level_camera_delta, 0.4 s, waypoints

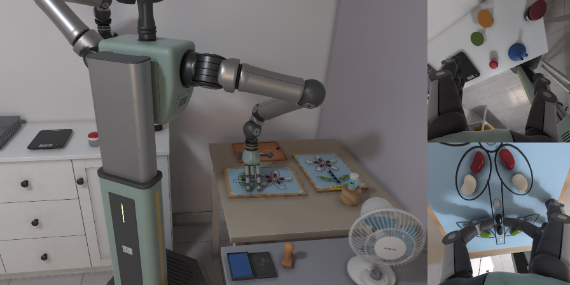R 170 820 1309, 1 100 -7, 8 -7 -99, 14, tips 0 -17 129, 23 85 141, 0 15 130, -23 89 140. L -509 412 1702, 0 100 0, 91 0 -42, 126, tips 0 76 145, 23 -74 147, 0 -74 147, -23 -74 147. Base. Camera 839, 1 44 90, 100 -1 0

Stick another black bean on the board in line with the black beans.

R518478534500494500501t500499500i500513491m500500500r500510492 L500500500500500500500
